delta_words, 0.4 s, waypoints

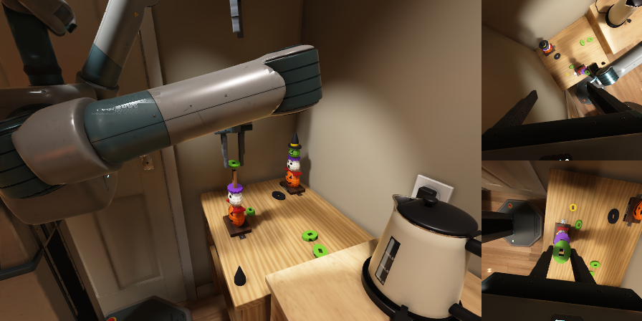R -34 301 712, 0 100 0, 95 0 32, 44. L -3 -136 913, 7 100 -1, -9 0 -100, 128. Base. Camera 577, -1 38 93, 100 3 0

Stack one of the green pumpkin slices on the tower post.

R down 29 near 1 close 6 L right 0 tipaway 0 B500500500
